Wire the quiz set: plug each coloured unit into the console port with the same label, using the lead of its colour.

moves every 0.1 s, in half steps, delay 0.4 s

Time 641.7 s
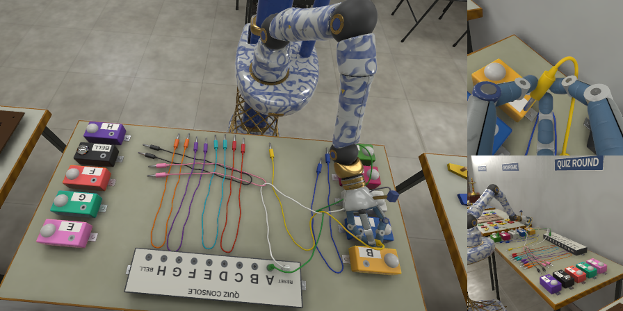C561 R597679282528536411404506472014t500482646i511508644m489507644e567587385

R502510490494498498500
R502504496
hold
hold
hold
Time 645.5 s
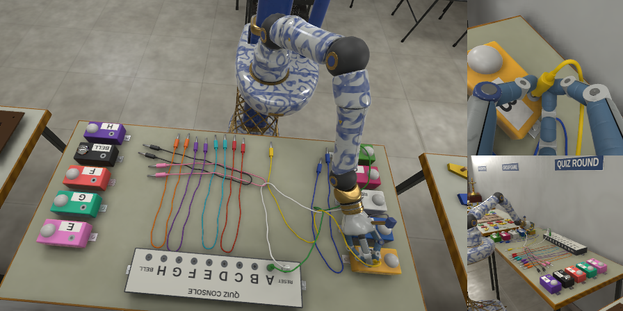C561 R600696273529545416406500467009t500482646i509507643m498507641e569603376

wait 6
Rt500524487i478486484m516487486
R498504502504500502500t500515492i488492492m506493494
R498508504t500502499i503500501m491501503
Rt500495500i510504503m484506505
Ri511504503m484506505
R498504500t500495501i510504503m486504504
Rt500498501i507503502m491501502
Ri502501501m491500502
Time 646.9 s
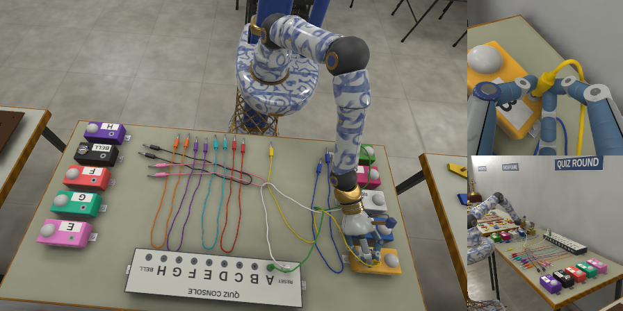C561 R600696273529545416406500467010t500482646i510508644m497508642e569603376

R500502498502500500500t500501500m491499502
R498500498m490499502
R498496498502500500500i499500500m489499503
R500486500506500502500
R500474500512500504500i499501499m491500502
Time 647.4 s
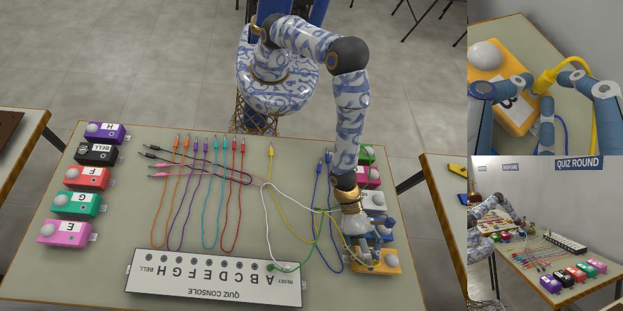C561 R599697274529546416406499467029t500476647i522512647m485512645e569603376

R500462498520500506500
R500456498526500508500m503500499
R502462498526500508500m506500499
R502472496520500506500t500505500i499499501m508499499
R504484494t500506500i500499502m507498499
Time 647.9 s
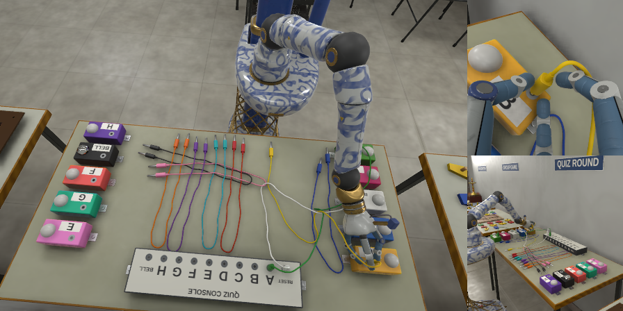C561 R599694273528551419406499467033t500477647i520511647m475511648e568600377

R506492494504500500500t500506500i500499502m506498499
R506496496t500506500i500499502m505497500
R504500498t500506500i500498502m505498500
R502504498t500506500i500498502m502499500
R502506498t500506500i498497501m500500499
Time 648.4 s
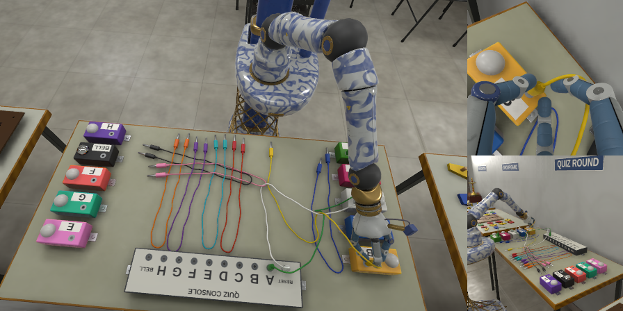C561 R600687273525566429406499467021t500481647i512508645m481510647e564595378

R502508498i497497500
R502512498t500500499i496497500
R500522498i496496500
R500534500i495496499
R500542500t500503499i496497498m500497500
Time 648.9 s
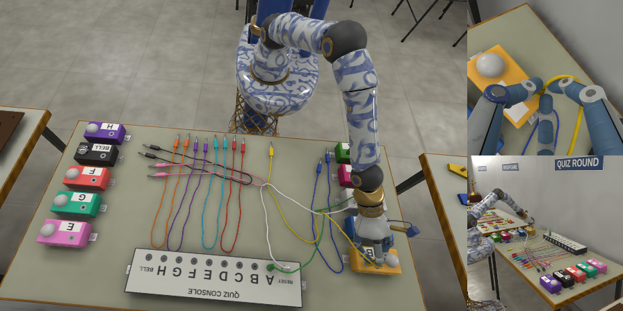C561 R601687273525567430406500467011t500489647i509506647m485510647e564595378

R500544500t500510496i488493492m508493496
R500544498t500515493i481488486m515488491
R500532500t500518491i478486483m518486488
Rt500517491i479486483
hold
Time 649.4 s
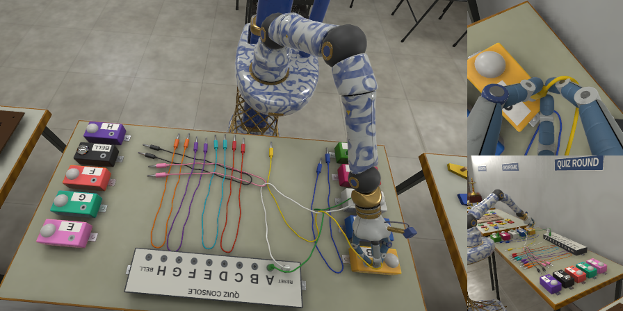C561 R601691273525566429406500467009t500489646i507505648m486511646e565598377

hold
R498524500t500514492i481487485m515487490
R498520500t500505496i492493492m508491495
R498512500t500492500i507501498m497498500
R496506500t500486502i514506500m492501502
R496500502t500486502i515507500m491501502
R494496510t500487503i515508502m490501503
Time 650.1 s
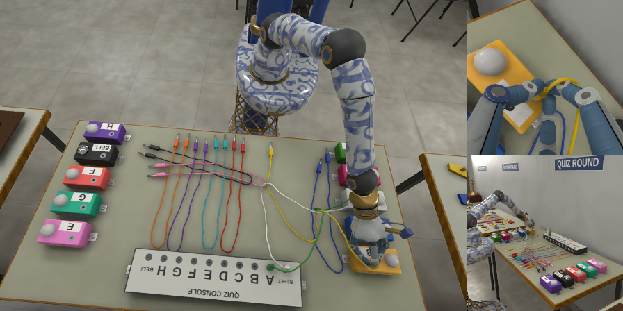C561 R601693272525565429406500467006t500491645i505506647m489512645e565600376

R490486524t500495501i514507502m496500501
R481480542t500501500i512506502
R471474568504502500500
R463474588510504502500
R455478597516506502500i497499501
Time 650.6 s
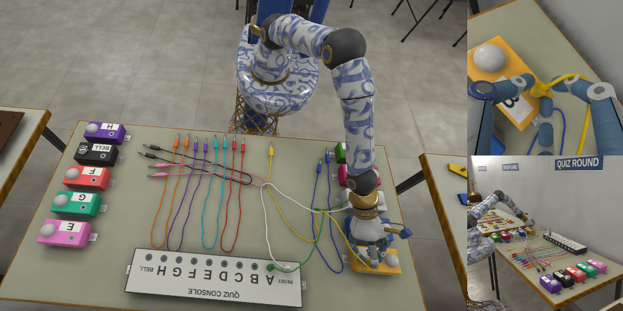C561 R600693273525567430406500467027t500476647i516509645m481512646e565598377

R449484599520508502500i494497500
R443488597524510502500m501500500
R443494593528512504500
R441498591532512504500i498499500
R441498591532514504500
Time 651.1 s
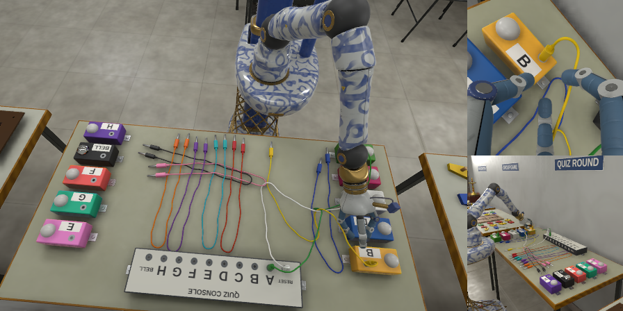C561 R592687291523570433405501469036t500477647i527515647m479512647e561583386

R439498591532514504500
R441500589532514504500e466470536
R441502589532514504500
R441502589532514504500
R441504589532512504500
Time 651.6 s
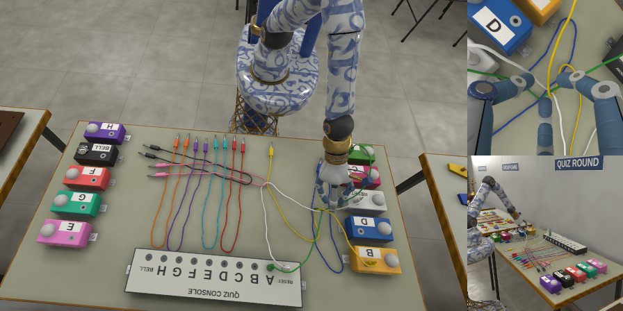C561 R577685316514585449402504480031t500477647i521512647m480512647e554569399

R439512589532512504500
R439524589532514502500
R441538587532514502500
R443548583530512504500
R447554579528512504500
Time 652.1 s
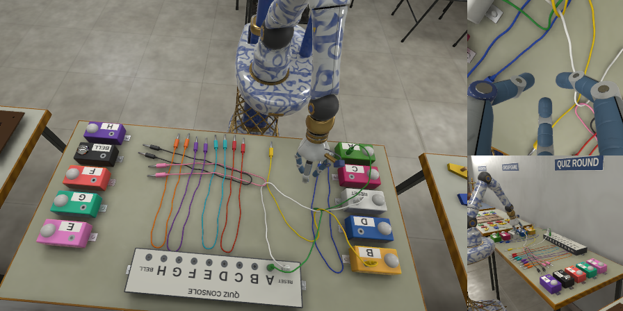C561 R561686340506596472400505493031t500477647i520512647m480512647e546562408

R453554567524510504500
R463550554520508502500
R478536532512506502500
R490522516
R498510504502500500500
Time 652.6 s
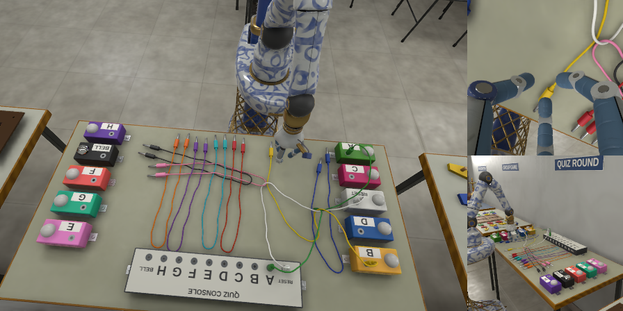C561 R546696363502600497400502506031t500477647i520512647m480512647e541563406

hold
hold
hold
R498502506
R496508510
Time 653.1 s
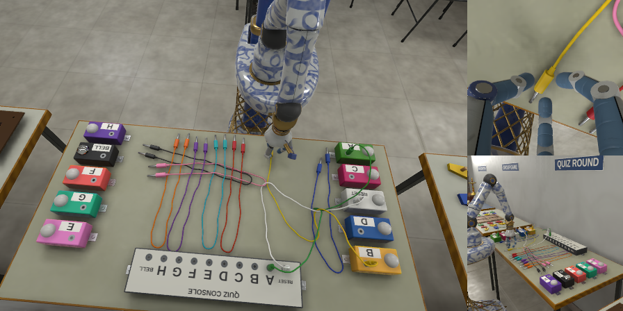C561 R541704371501600507400500510031t500477647i520512647m480512647e539567400

R492514516
R492520516
R494522514
R496522506
R498516502
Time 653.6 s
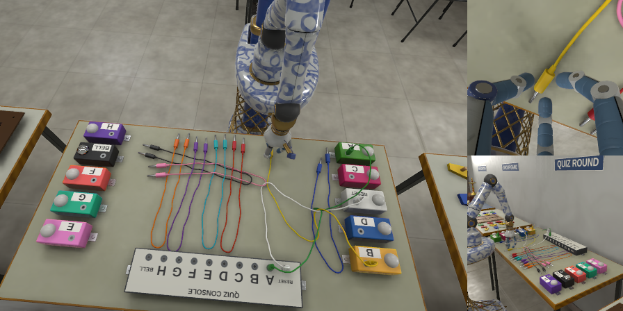C561 R540705372501600507400500510031t500477647i520512647m480512647e539567399

R500512500t500503500i497498500m503498500
Rt500508500i492496500m508495500
R500504500i494496500m506496500
R502506502t500505498i493496497m507496497
R502506502t500510494i487492492m513492491
